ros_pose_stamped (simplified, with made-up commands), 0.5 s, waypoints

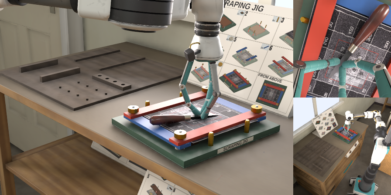R 461 -535 50, -2 2 -100, 53 85 0, 5, tips 0 -11 199, 2 6 198, -7 5 198. Base. Camera -529 -984 508, 80 49 -36, 52 -85 0
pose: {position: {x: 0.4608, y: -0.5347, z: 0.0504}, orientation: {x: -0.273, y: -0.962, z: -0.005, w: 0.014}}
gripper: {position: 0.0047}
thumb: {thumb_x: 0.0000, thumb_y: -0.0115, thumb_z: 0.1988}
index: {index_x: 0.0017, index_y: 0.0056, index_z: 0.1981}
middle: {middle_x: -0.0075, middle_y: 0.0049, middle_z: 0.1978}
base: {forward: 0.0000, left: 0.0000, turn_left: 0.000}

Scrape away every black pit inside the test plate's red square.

pose: {position: {x: 0.4774, y: -0.4967, z: 0.0468}, orientation: {x: -0.101, y: -0.995, z: -0.002, w: 0.016}}
gripper: {position: 0.0000}
thumb: {thumb_x: 0.0000, thumb_y: -0.0060, thumb_z: 0.1976}
index: {index_x: -0.0026, index_y: -0.0014, index_z: 0.1959}
middle: {middle_x: -0.0022, middle_y: 0.0017, middle_z: 0.1966}
base: {forward: -0.0003, left: -0.0001, turn_left: -0.001}
